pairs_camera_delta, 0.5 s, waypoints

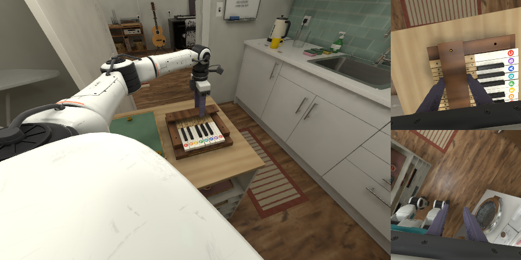R 372 291 90, 0 71 70, 66 53 -53, 40. L 20 -101 727, 0 72 70, 31 66 -68, 59. Base. Head 48 44. Camera 1346, 0 -72 -70

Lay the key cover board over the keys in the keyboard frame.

L: position x=+0 y=+8 z=+8 grip=-10 | base forward=+0 left=+0 turn_left=+0.0
